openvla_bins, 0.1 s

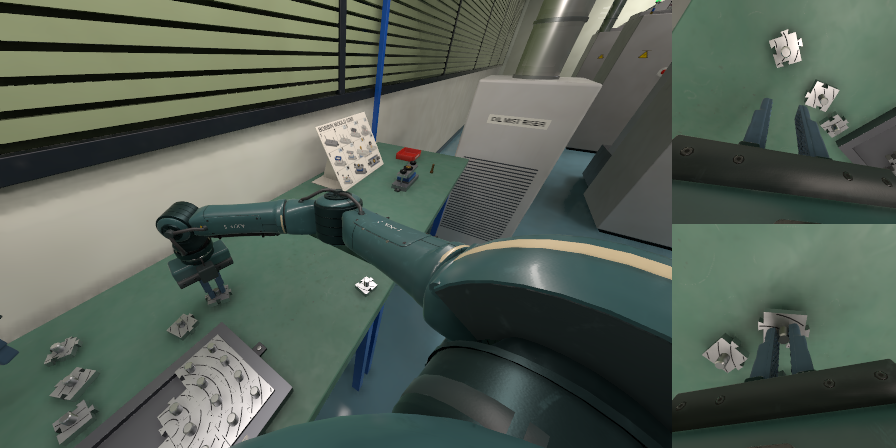R -295 163 551, 0 80 59, 74 -40 54, 13. L -555 212 362, 0 80 59, 100 -1 1, 28. Base. Camera 495, 0 -81 -59

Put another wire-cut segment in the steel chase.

128 123 118 128 125 126 1 128 128 128 128 128 128 66 128 128 128
